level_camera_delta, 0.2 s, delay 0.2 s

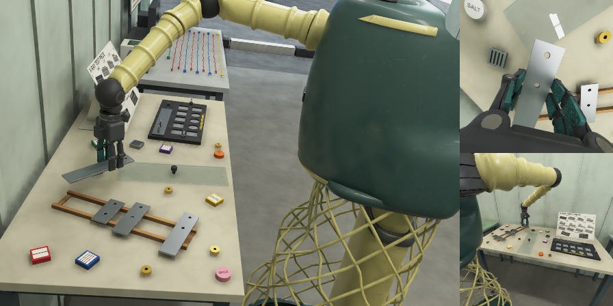R -291 725 1177, 0 100 0, 74 0 -68, 50. Base. Camera 835, 6 48 87, 99 -13 0

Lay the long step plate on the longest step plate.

R532494592500555499488 B500500500
